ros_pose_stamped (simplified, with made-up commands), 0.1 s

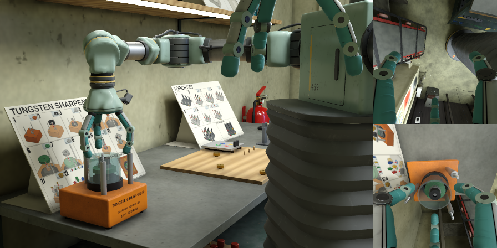R 573 -201 172, 0 0 -100, -30 95 0, 89, tips 0 -53 146, 45 26 147, -45 26 147. L 346 359 387, 0 0 -100, 0 -100 0, 142, tips 0 82 147, 71 -41 147, -71 -41 147. Base. Camera 537 852 397, -16 -97 -16, -99 16 0
right_pose: {position: {x: 0.5726, y: -0.2010, z: 0.1716}, orientation: {x: -0.154, y: 0.988, z: 0.000, w: 0.001}}
right_gripper: {position: 0.0886}
right_thumb: {thumb_x: 0.0000, thumb_y: -0.0527, thumb_z: 0.1464}
right_index: {index_x: 0.0453, index_y: 0.0256, index_z: 0.1465}
right_middle: {middle_x: -0.0454, middle_y: 0.0256, middle_z: 0.1466}
left_pose: {position: {x: 0.3458, y: 0.3590, z: 0.3865}, orientation: {x: 1.000, y: 0.000, z: -0.001, w: 0.001}}
left_gripper: {position: 0.1421}
left_thumb: {thumb_x: 0.0000, thumb_y: 0.0820, thumb_z: 0.1466}
left_index: {index_x: 0.0711, index_y: -0.0410, index_z: 0.1465}
left_middle: {middle_x: -0.0711, middle_y: -0.0410, middle_z: 0.1465}
base: {forward: 0.0000, left: 0.0000, turn_left: 0.000}

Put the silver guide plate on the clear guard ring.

right_pose: {position: {x: 0.5510, y: -0.2259, z: 0.2013}, orientation: {x: -0.165, y: 0.986, z: -0.001, w: 0.000}}
right_gripper: {position: 0.0645}
right_thumb: {thumb_x: 0.0000, thumb_y: -0.0400, thumb_z: 0.1464}
right_index: {index_x: 0.0338, index_y: 0.0194, index_z: 0.1465}
right_middle: {middle_x: -0.0344, middle_y: 0.0197, middle_z: 0.1466}
left_pose: {position: {x: 0.3455, y: 0.3592, z: 0.3865}, orientation: {x: 1.000, y: 0.000, z: -0.001, w: 0.000}}
